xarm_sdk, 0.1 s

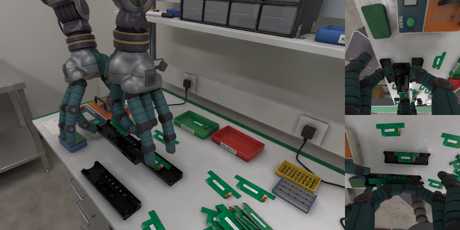R 588 -260 162, -2 7 -100, -67 -74 -3, 0, tips 0 -12 208, 37 125 231, 0 14 211, -37 125 232. L 686 -152 127, -24 -22 -94, 68 -73 0, 53, tips 0 39 231, 37 -124 232, 0 -43 234, -37 -125 232. Camera 63 -379 524, 86 0 -50, 2 -100 3
right.set_servo_cartesian([588.5, -260.0, 161.6, -178.0, 3.7, -42.2])
right.set_gripper_position(0)
right.move_thumb(0.0, -12.1, 207.8)
right.move_index(36.8, 124.9, 231.3)
right.move_middle(0.0, 13.9, 211.3)
right.move_ring(-36.8, 124.9, 231.6)
left.set_servo_cartesian([685.5, -152.5, 127.4, -179.9, 19.3, 42.9])
left.set_gripper_position(224)
left.move_thumb(0.0, 38.9, 231.0)
left.move_index(36.8, -123.9, 232.0)
left.move_middle(0.0, -42.6, 233.8)
left.move_ring(-36.8, -124.8, 231.8)

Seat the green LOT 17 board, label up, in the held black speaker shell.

right.set_servo_cartesian([582.0, -245.1, 157.9, -177.8, 4.9, -45.7])
right.set_gripper_position(1)
right.move_thumb(0.0, 2.8, 196.8)
right.move_index(36.9, 124.6, 231.4)
right.move_middle(0.0, -11.0, 195.3)
right.move_ring(-36.9, 124.8, 231.7)
left.set_servo_cartesian([685.4, -152.6, 127.7, -179.9, 19.4, 42.9])
left.set_gripper_position(162)
left.move_thumb(0.0, 14.8, 222.9)
left.move_index(36.9, -124.0, 231.9)
left.move_middle(0.0, -2.1, 220.5)
left.move_ring(-36.9, -124.4, 232.0)
